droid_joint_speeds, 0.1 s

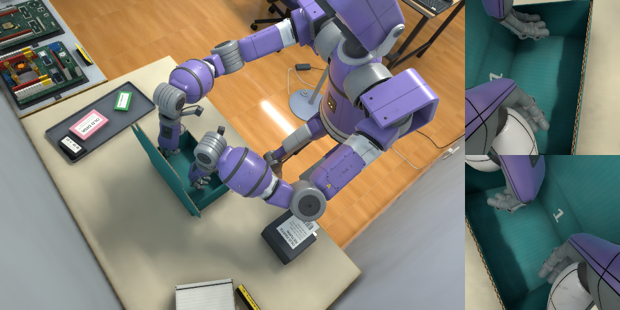R joints 86 12 -51 65 52 -98 -10, 557 -69 81, -33 -38 -86, 56 65 -50, 54, tips 14 12 125, 21 81 126, 4 82 125, -12 83 122. L joints 78 23 -53 87 53 -102 19, 494 93 61, -47 25 -85, -75 40 53, 55, tips 14 0 124, 21 -66 124, 5 -73 124, -13 -81 122. Torso joints 454. Base. Camera 667 467 960, -26 -42 -87, -93 35 10

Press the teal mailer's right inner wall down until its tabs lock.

[-0.01, -0.01, -0.03, 0.02, -0.07, 0.02, 0.09, 0.43, 0.000, 0.000, 0.000, 0.000, 0.000, 0.000, 0.000, 0.000, 0.000, 0.000, 0.000, 0.000, 0.00, 0.00, 0.00, -0.01, 0.00, 0.00, 0.00, 0.59, -0.009, 0.009, 0.000, 0.000, -0.015, 0.002, 0.000, -0.013, 0.000, 0.000, 0.000, 0.000, 0.000, 0.000, 0.000, 0.00]
